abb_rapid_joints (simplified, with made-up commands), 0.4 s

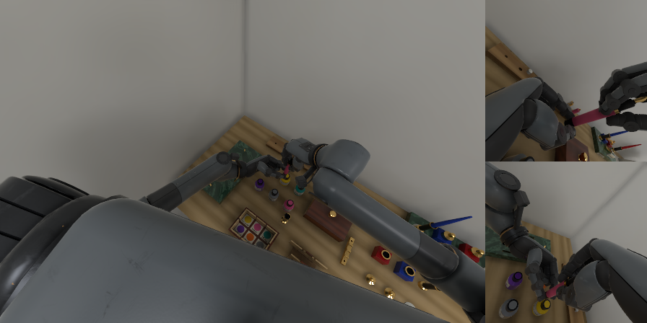R joints 23 47 -55 132 24 -65 34, 435 -19 210, 3 3 -100, 73 68 4, 5, tips 17 35 123, 24 56 124, 6 58 124, -14 43 57. L joints -5 27 -28 103 100 -35 19, 439 -12 137, -17 -98 -1, -95 16 28, 0, tips 16 -34 123, 24 -57 125, 6 -45 64, -14 -42 56. Torso joints 792. Base. Head 20 60. Camera 113 22 730, 47 17 -87, 34 -94 0
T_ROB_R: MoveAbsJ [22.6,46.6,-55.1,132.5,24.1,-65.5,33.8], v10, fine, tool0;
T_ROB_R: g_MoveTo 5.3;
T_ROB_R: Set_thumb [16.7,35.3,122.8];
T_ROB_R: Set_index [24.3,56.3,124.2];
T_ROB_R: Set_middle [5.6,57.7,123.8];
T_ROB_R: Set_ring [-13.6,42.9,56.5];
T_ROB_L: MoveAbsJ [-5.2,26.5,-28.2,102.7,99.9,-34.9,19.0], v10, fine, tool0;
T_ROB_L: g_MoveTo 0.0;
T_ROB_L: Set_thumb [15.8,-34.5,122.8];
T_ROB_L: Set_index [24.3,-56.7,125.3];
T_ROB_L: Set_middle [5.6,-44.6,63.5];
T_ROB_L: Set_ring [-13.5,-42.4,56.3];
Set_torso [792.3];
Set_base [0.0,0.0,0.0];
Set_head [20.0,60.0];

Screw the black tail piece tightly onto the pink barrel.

T_ROB_R: MoveAbsJ [20.5,42.0,-56.4,132.1,13.8,-72.8,43.9], v50, fine, tool0;
T_ROB_R: g_MoveTo 0.0;
T_ROB_R: Set_thumb [17.8,47.6,118.7];
T_ROB_R: Set_index [24.3,52.2,122.2];
T_ROB_R: Set_middle [5.6,48.7,118.8];
T_ROB_R: Set_ring [-13.5,43.0,56.5];
T_ROB_L: MoveAbsJ [-5.2,26.4,-28.2,102.7,100.0,-34.9,18.8], v10, fine, tool0;
T_ROB_L: Set_thumb [20.2,-54.2,115.8];
T_ROB_L: Set_index [22.4,-35.1,114.7];
T_ROB_L: Set_middle [5.6,-44.7,63.6];
T_ROB_L: Set_ring [-13.3,-41.7,56.7];
Set_head [19.9,59.9];
